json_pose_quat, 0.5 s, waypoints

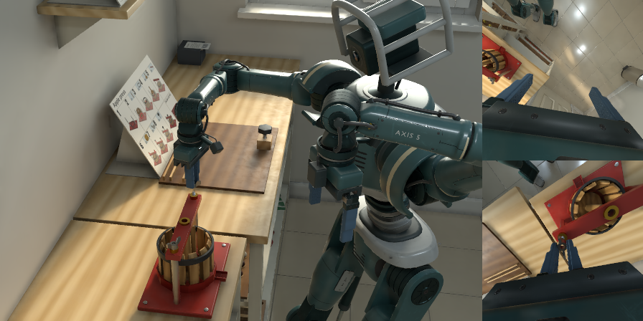R 430 -232 234, 0 0 -100, 70 71 0, 17. L 334 319 479, 0 0 -100, 0 100 0, 110. Base. Camera 819 1122 1158, -31 -80 -52, -93 36 1
{"right": {"position": [0.430, -0.232, 0.234], "rotation": [0.001, -0.379, -0.926, -0.001], "gripper": 0.017}, "left": {"position": [0.334, 0.319, 0.479], "rotation": [0.000, 0.000, 1.000, 0.000], "gripper": 0.110}, "base": [0.000, 0.000, 0.000]}

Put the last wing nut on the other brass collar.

{"right": {"position": [0.430, -0.232, 0.220], "gripper": 0.000}}
